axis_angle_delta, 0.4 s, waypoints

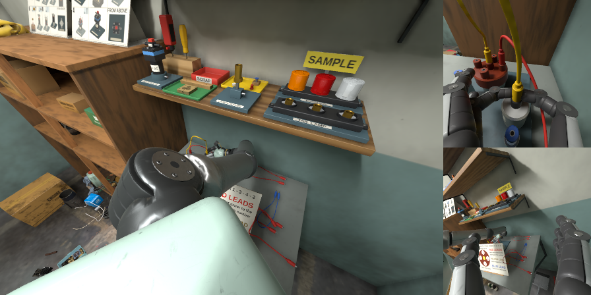R 407 -225 575, 51 86 -7, 80 -50 -34, 126, tips 0 -75 145, 23 74 147, 0 74 147, -23 74 147. L 342 738 105, -58 74 -33, 79 61 -1, 7, tips 0 13 127, 23 -78 145, 0 -12 130, -23 -78 145. Base. Head 61 43. Camera 91 67 811, 35 64 -68, 88 -48 0

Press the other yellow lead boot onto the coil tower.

right position: 0.2 0.3 0.0; rotation: -1.00 -0.09 0.03 0.1; thumb: 0.0 0.0 0.0
left position: 0.0 -0.2 -0.1; rotation: 0.55 0.74 -0.39 0.7; gripper: 0.0; thumb: 0.0 -1.4 -0.8; index: 0.0 0.0 0.0; middle: 0.0 2.6 -1.9; ring: 0.0 0.1 0.0
base: 0.0 0.0 0.0
head: -0.1 0.0
